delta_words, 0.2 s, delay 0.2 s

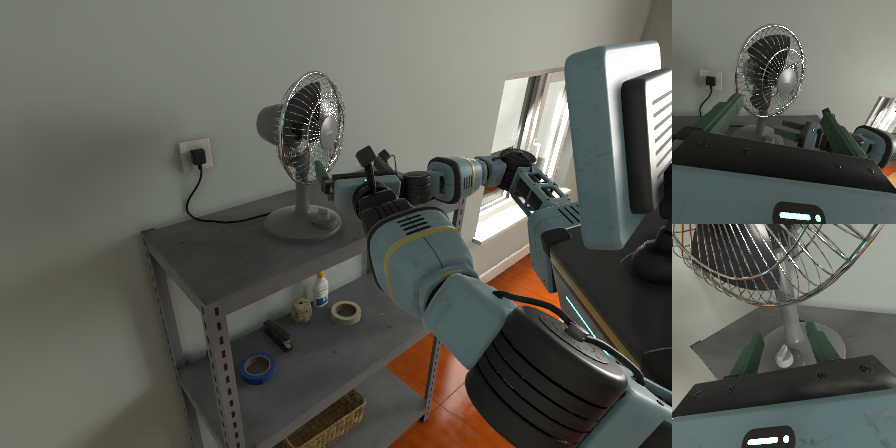R 0 388 949, -98 11 14, 14 -1 99, 59. L 28 247 736, -27 -14 95, 96 0 27, 110. Camera 995, 0 45 89, 100 -1 0

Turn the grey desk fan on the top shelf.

R left 43 down 1 away 15 cw 1 L right 0 tipaway 0
